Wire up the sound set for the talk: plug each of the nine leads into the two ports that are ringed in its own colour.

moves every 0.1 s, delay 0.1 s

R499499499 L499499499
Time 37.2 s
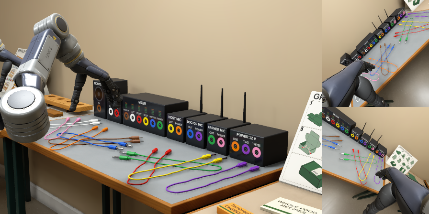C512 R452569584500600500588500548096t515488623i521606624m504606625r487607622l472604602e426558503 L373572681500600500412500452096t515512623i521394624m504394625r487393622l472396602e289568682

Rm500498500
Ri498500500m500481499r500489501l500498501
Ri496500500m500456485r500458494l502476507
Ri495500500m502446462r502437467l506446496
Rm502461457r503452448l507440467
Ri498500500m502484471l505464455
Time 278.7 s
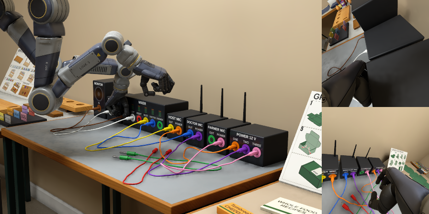C512 R499576655517597519598485492012t517528606i517566607m506543574r490540566l479539560e405579655 L460620766531595493574471439000t514464606i518442609m507455563r490457556l478458551e392560723

R516500482 L500499500t499500500i500499500r500501500
R513500483 L500496499t499501500i499498500r500501500
R509500487500500500500 L498493498t500503500i499497500
R504499493 L494487495t500505501i500497499
L489482492500500500500t502507501i500494498m500501505r500501502l500501501e494502488
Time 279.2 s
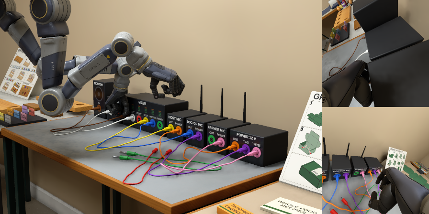C512 R506577648516597519599485492012t517528606i517566607m506543574r490540566l479539560e412579652 L459618766531595493574472439006t513467606i518437609m507455563r490458556l478458551e391560722

L484480486501498501500t503505501m500501506r500501506l501502505e491504485
L479483479503494503500t503503500i499497499m500500506r500500505l500502504
R499499500 L477492472506488505500t502501500i499500500m500500506r500501503l501501506
L477502467509483508500i500501500m500500505r500500502
L480511467510480511500r500500502l501501504
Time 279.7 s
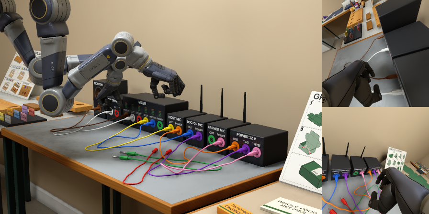C512 R506577647516597518599485492012t517528606i517566607m506543574r490540566l479539560e413579652 L448612754524597506585482450012t517472606i517433608m507456572r490459562l479460558e385562714

L485514470509479512500t501500500m500500502r500500502l500500502
L489511478507484509500r500500502l500500501
L492507487504490506500r500500502
L495503494501495503500
L497500498500498501500
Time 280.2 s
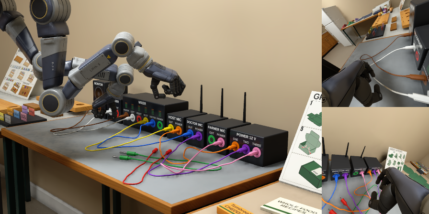C512 R506577647516597518599485492012t517528606i517566607m506543574r490540566l479539560e412579652 L443617744506598521596500472012t517472606i517434608m507456574r490459565l479461559e391557712

hold
hold
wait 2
R498499501
hold
hold
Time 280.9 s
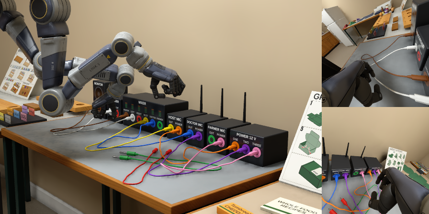C512 R506577648516597518599485492012t517528606i517566607m506543574r490540566l479539560e412579652 L443617744506598521596500473012t517472606i517434608m507456574r490459565l479461559e391557712

hold
B500498500
B499492500
R499499500 L499500500 B498484500
B496475500
B495467500
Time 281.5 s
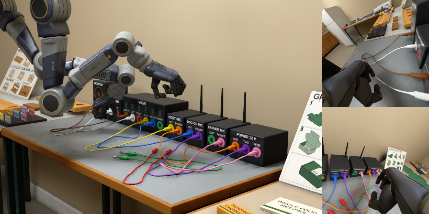C512 R508576645516597518599485492012t517528606i517566607m506543574r490540566l479539560e416579646 L445617741506598521596500473012t517472606i517434608m507456574r490459565l479461559e395557706

B495460500
B494454500
B493449500
B493445500
B492442500
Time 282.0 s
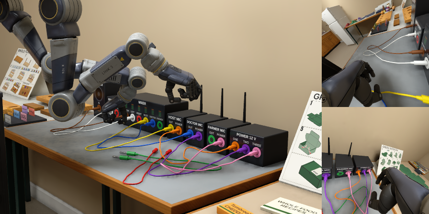C512 R521577623516597518599485492012t517528606i517566607m506543574r490540566l479539560e429579624 L458617719506598521596500473012t517472606i517434608m507456574r490459565l479461559e408557684

B492440500
B492439500
B492440500
B492442500
B492445500
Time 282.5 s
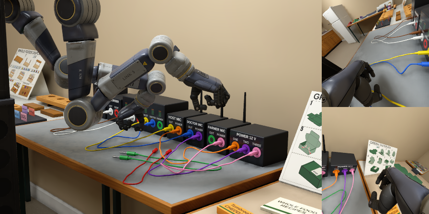C512 R538577594516597519599485492012t517528606i517566607m506543574r490540566l479539560e447579596 L475617690506598521596500473012t517472606i517434608m507456574r490459565l479461559e426557656

B493449500
B494454500
B495460500
B495467500
B496475500
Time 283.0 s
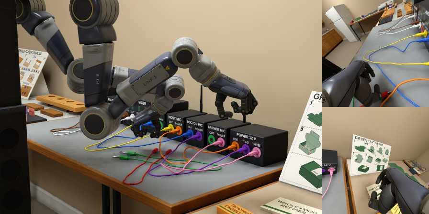C512 R552577572516597519599485492012t517528606i517566607m506543574r490540566l479539560e459579575 L489617668506598521596500473012t517472606i517434608m507456574r490459565l479461559e438557635

B498483500
B499491500
hold
hold
hold
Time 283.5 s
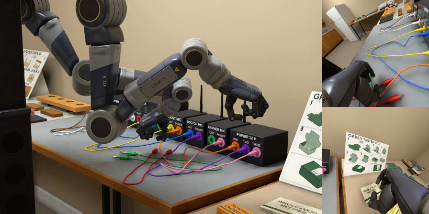C512 R555577567516597518599485492012t517528606i517566607m506543574r490540566l479539560e461579571 L492617663506598521596500473012t517472606i517434608m507456574r490459565l479461559e440557631

hold
hold
L498504499
L497509501500499500500
L495515501500498500500
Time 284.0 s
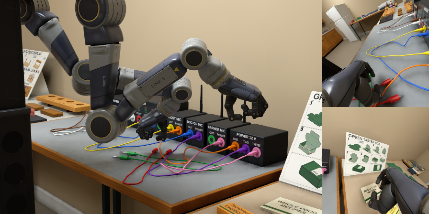C512 R555577567516597519599485492012t517528606i517566607m506543574r490540566l479539560e462579571 L491618663506598521596500473012t517472606i517434608m507456574r490459565l479461559e441557632

L495519501500498500500
R498499501 L496520500
L498516500
L501511502
L503508504
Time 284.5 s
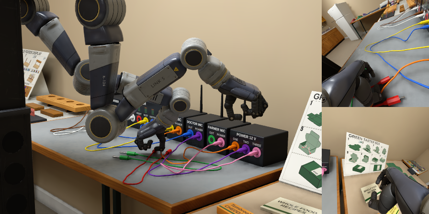C512 R555577567516597518599485492012t517528606i517566607m506543574r490540566l479539560e461579571 L490628663505598522597501475012t517472606i517434608m507456574r490459565l479461559e442557635

L504504506499499499500
L504501507
L504500508500500500500
L503500508
L501500506
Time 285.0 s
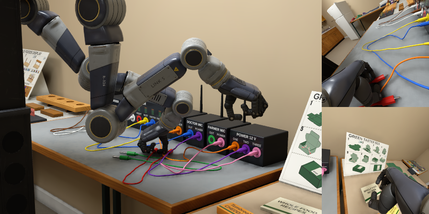C512 R555577567516597518599485492012t517528606i517566607m506543574r490540566l479539560e461579571 L493630667505598521597500475012t517472606i517434608m507456574r490459565l479461559e447554639

L499500504
L499499502
hold
Lt500496500i500504500
Lt500495500i500505500
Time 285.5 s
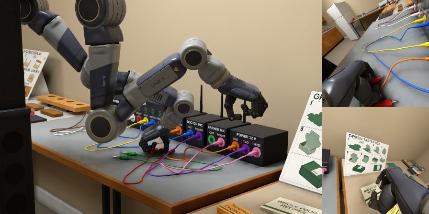C512 R555577567516597518599485492012t517528606i517566607m506543574r490540566l479539560e461579571 L494630668505598521597500475012t517472606i517434608m507456574r490459565l479461559e447554640

Li501505500
Li500505500
Li500505500
Lt500498500i500505500
Lt501497498i501504498
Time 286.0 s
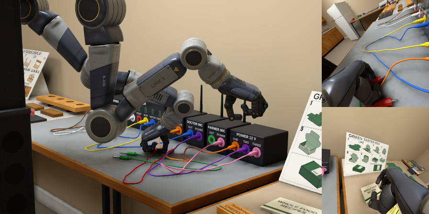C512 R555577567516597518599485492012t517528606i517566607m506543574r490540566l479539560e461579571 L494630668505598521597500475003t517467607i518441608m507456574r490459565l479461559e447554640

Lt502486492i503514491m500500497r500500498l500500498
Lt503477486i505521485r500500497
Lt503475484i505523483m500500497l501500497
Lm500500497r500500497
L498497500m500500497r500500497l501499498
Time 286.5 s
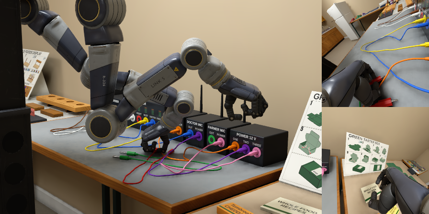C512 R555577567516597518599485492012t517528606i517566607m506543574r490540566l479539560e461579571 L494630668505598521597500475000t518465606i519443608m507456571r490459563l479461557e447554640

L498493500i505524482m500500497l501499498
L496486500t503475483i506524482m500500497r500500497l500500498
L495480502m500500497l500500498
L491473505
L486467509500501500500t503475482i506525481m500500497r500499498l500499498e484510487
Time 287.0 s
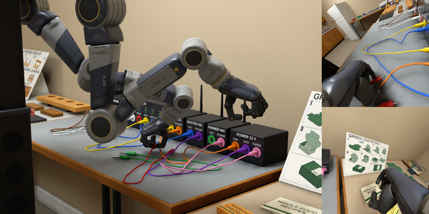C512 R555577567516597518599485492012t517528606i517566607m506543574r490540566l479539560e461579571 L492623669505598521597500475000t518464606i518443608m507456566r490459559l479460553e442557636

L478465514e481510483
L471465520500501500500e481508481
L466466526501502500500m500499499r499499499l500499499e482505482
L463468529501502500500e485502483
L462469531501502501500e490499484
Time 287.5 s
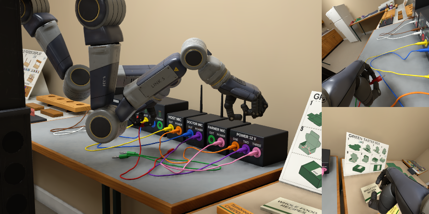C512 R555577567516597518599485492012t517528606i517566607m506543574r490540566l479539560e461579571 L479604679507598521596499472000t518464606i518443609m507456563r490458556l478458551e432561626

L462468531501502501500e495496485
L462467530500502500500e500491485
L462468530500502500500e506486485
L462468530501503501500e512482486
L462468530501503501500e516480489
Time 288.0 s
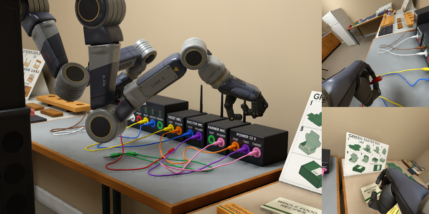C512 R555577567516597518599485492012t517528606i517566607m506543574r490540566l479539560e461579571 L459587696507598520595499468000t518464606i518443609m507455563r490458556l478458551e433556618

L463469530501502500500e517485499
L463469531501502500500e516493510
L464470532501503500500e517497518
L465471531501503500500e519496522
L466472531501502500500e521494526
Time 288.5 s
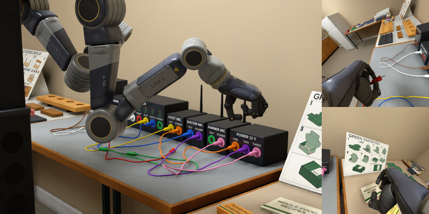C512 R555577567516597518599485492012t517528606i517566607m506543574r490540566l479539560e462579571 L439571712508598520593499463000t518464606i518443609m507455563r490458556l478458551e442551623

L466473531501502501500e523491531
L466473531501503501500
L465473531500503500500
L465473531500503500500e520488548
L466473531501503500500
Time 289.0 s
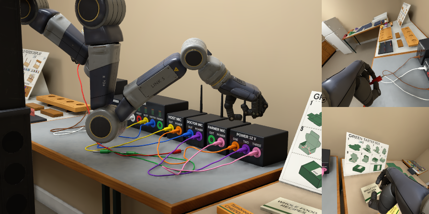C512 R555577567516597519599485492012t517528606i517566607m506543574r490540566l479539560e462579571 L421556729509598519591499459000t518464606i518443609m507455563r490458556l478458551e456544645

L466473530501503500500
L466473530501503500500
L466473530501503500500
L465473530500503500500e502470553
L465473530500502500500e497468552
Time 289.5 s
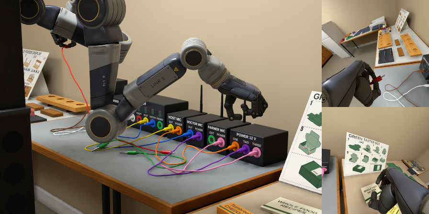C512 R555577567516597518599485492012t517528606i517566607m506543574r490540566l479539560e461579571 L403541746510598519589500454000t518464606i518443609m507455563r490458556l478458551e461530674

L466473531501502500500e491468550
L466473530501503500500e487471546
L466473530501503501500e481471544
L466473530500503501500e479472540
L466473529500502500500
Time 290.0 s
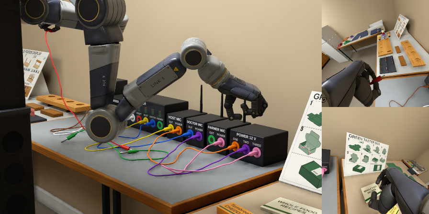C512 R555577568516597518599485492012t517528606i517566607m506543574r490540566l479539560e461579571 L385526764511598518586500450000t518464606i518443609m507455563r490458556l478458551e453513700

L466473529501502500500
L467473529501503500500
L470475526501503500500
L475479522501502500500e474478519
L482485515
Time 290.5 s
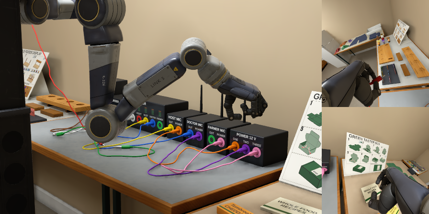C512 R554577568516597518599485492012t517528606i517566607m506543574r490540566l479539560e462579571 L368512779512598518584500445000t518464606i518443609m507455563r490458556l478458551e436499716

L489490508
L495495503
hold
hold
hold
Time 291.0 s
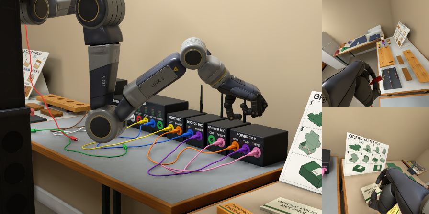C512 R555577568516597518599485492012t517528606i517566607m506543574r490540566l479539560e462579571 L364509784512598518584500445000t518464606i518443609m507455563r490458556l478458551e433497718

hold
L499500498500501500500
hold
L500499498
hold
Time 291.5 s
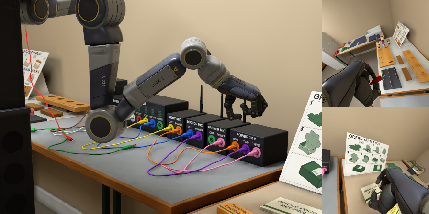C512 R554577568516597518599485492012t517528606i517566607m506543574r490540566l479539560e462579571 L364509783512598518583500444000t518464606i518443609m507455563r490458556l478458551e433497718

hold
hold
hold
hold
hold
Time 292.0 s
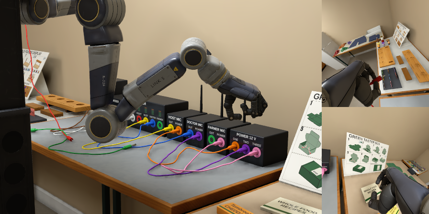C512 R554577568516597518599485492012t517528606i517566607m506543574r490540566l479539560e462579571 L364509783512598518583500444000t518464606i518443609m507455563r490458556l478458551e433497718

hold
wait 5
L500500499
L502505499
L505512500500501500500
L510523502500502500500
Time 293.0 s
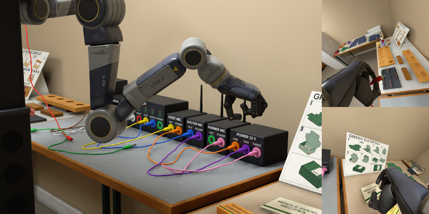C512 R554577568516597518599485492012t517528606i517566607m506543574r490540566l479539560e462579571 L366512783512598518583500444000t518464606i518443609m507455563r490458556l478458551e434499718

L515533503501502501500
L520542503501503501500e519527486
L523548504501504501500
L524550504501504501500
L523550504501503501500
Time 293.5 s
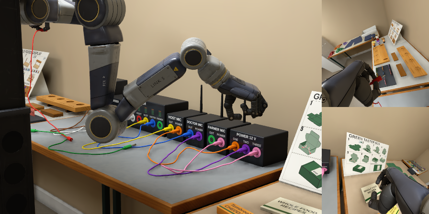C512 R555577568516597518599485492012t517528606i517566607m506543574r490540566l479539560e462579571 L377535786512598519579502439000t518464606i518443609m507455563r490458556l478458551e443515710

L522550504500504500500e511530481
L523550504500504500500e509527481
L524549502501504501500e509529478
L526547499501504501500e508529476
L527544495501503501500e507527474
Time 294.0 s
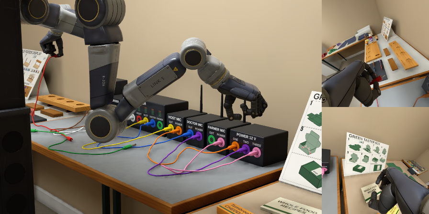C512 R554577568516597518599485492012t517528606i517566607m506543574r490540566l479539560e462579571 L390563788512598519575504433000t518464606i518443609m507455563r490458556l478458551e448531699

L529541492501503501500e507525471
L531539488501503500500e507524469
L532537486500503500500e506522468
L532537485500504501500e503521468
L532537485501504501500e501519468
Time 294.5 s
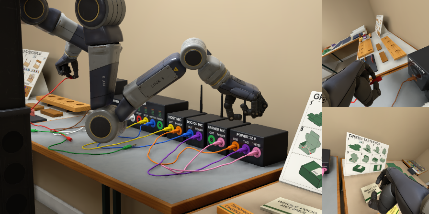C512 R555577568516597518599485492012t517528606i517566607m506543574r490540566l479539560e462579571 L407584782511598519570506429000t518464606i518443609m507455563r490458556l478458551e451544681

L531538485501503500500e500517469
L532538485500503500500
L532537486500503501500
L531536486500503501500
L528533487500503500500
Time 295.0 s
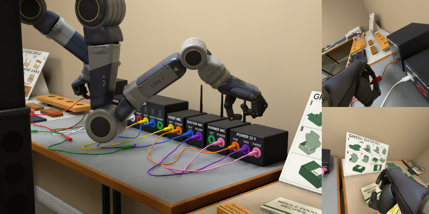C512 R555577568516597518599485492012t517528606i517566607m506543574r490540566l479539560e461579571 L425605774511598519566507425000t518464606i518443609m507455563r490458556l478458551e449553666

L524529489500503500500
L517520492
L510512494500501500500e499502495
L504505497e501499498
hold
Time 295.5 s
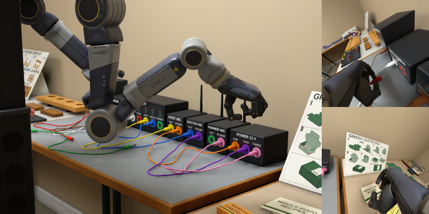C512 R555577567516597518599485492012t517528606i517566607m506543574r490540566l479539560e462579571 L433615770511597519564508423000t518464606i518443609m507455563r490458556l478458551e447556661

hold
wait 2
L499499501t502476483i506525480r500499499
L498499501
hold
hold
